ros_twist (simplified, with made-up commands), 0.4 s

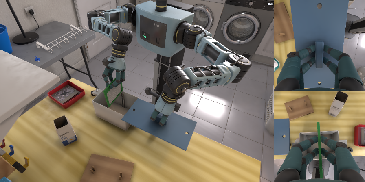R 512 111 234, 43 9 -90, 22 -98 1, 0, tips 19 -9 130, 19 8 131, -19 9 130, -19 -6 131. L 480 372 196, 5 -17 -98, -97 -26 0, 14, tips 19 15 131, 19 -15 130, -19 -15 130, -19 15 130. Base. Camera 842 609 756, -50 -51 -69, -71 71 -1

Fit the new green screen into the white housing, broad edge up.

right_twist: {linear: {x: 0.003, y: 0.002, z: -0.025}, angular: {x: 0.02, y: -0.05, z: 0.00}}
right_gripper: {position: 0.000}
right_thumb: {thumb_x: 0.000, thumb_y: 0.000, thumb_z: 0.000}
right_index: {index_x: 0.000, index_y: 0.000, index_z: 0.000}
right_middle: {middle_x: 0.000, middle_y: 0.000, middle_z: 0.000}
right_ring: {ring_x: 0.000, ring_y: 0.000, ring_z: 0.000}
left_twist: {linear: {x: 0.000, y: 0.000, z: 0.000}, angular: {x: 0.00, y: 0.00, z: 0.00}}
left_gripper: {position: 0.000}
left_thumb: {thumb_x: 0.000, thumb_y: 0.000, thumb_z: 0.000}
left_index: {index_x: 0.000, index_y: 0.000, index_z: 0.000}
left_middle: {middle_x: 0.000, middle_y: 0.000, middle_z: 0.000}
left_ring: {ring_x: 0.000, ring_y: 0.000, ring_z: 0.000}
cmd_vel: {linear: {x: 0.000, y: 0.000}, angular: {z: 0.000}}
